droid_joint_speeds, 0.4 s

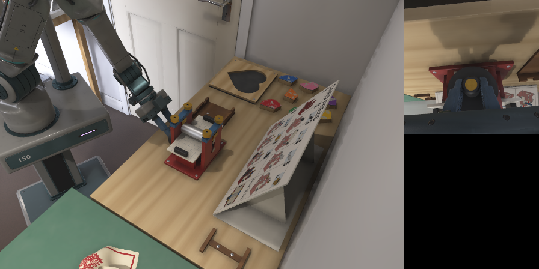R joints -36 30 31 139 -122 46 151, 351 354 59, 65 28 -71, -40 92 0, 27. Torso joints 471. Base. Camera 963 11 753, -56 42 -71, 58 82 3

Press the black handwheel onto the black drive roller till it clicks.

[-0.01, -0.01, 0.02, 0.03, 0.02, 0.01, 0.02, 0.63, 0.000, 0.000, 0.000, 0.000]
